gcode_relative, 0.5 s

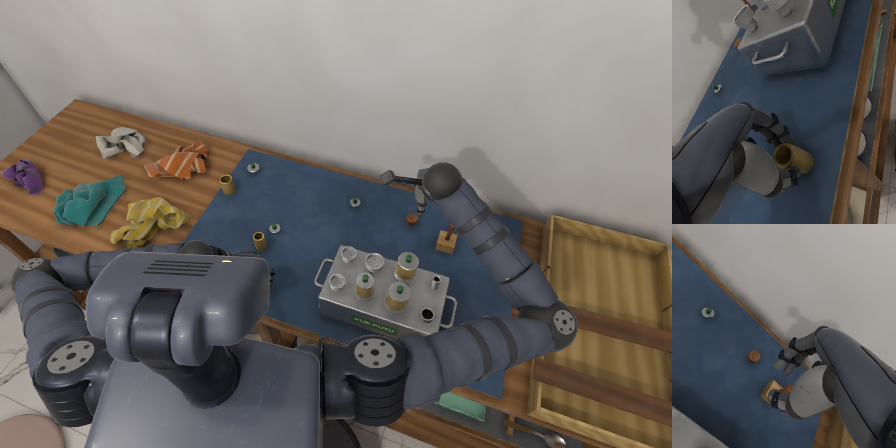R 511 -370 269, 0 0 -100, 99 -17 0, 25, tips 14 27 124, 24 67 125, 7 66 125, -10 41 66, -22 39 59. L 401 47 60, 0 0 -100, -38 92 0, 26, tips 15 -25 124, 24 -67 125, 6 -66 125, -10 -40 65, -22 -39 59. Base. Camera -105 -173 1029, 59 1 -81, 0 -100 -1

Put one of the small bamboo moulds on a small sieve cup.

T1 G91 G1 X0.0 Y0.0 Z0.0 A0.0 B0.0 C0.0 S24.6
T2 G91 G1 X-1.5 Y-8.5 Z35.9 A0.1 B0.2 C0.2 S10.2
T2 M100 (thumb) 0.0 -3.3 -0.7
T2 M100 (index) -0.3 4.0 -1.1
T2 M100 (middle) 0.1 3.2 -1.4
T2 M100 (ring) 0.1 0.1 -4.0
T2 M100 (little) 0.3 -0.6 -2.4
